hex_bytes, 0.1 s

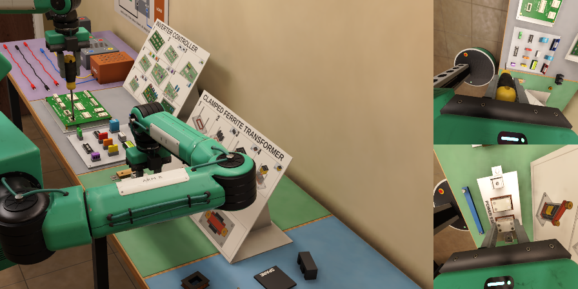R -136 854 1275, 0 100 0, 86 0 50, 37. L -383 629 1502, 0 100 -1, 86 0 50, 31. Camera 922, 3 49 87, 100 -6 0

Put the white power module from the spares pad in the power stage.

8077FE82A800800800C0A800800800800800800FFF
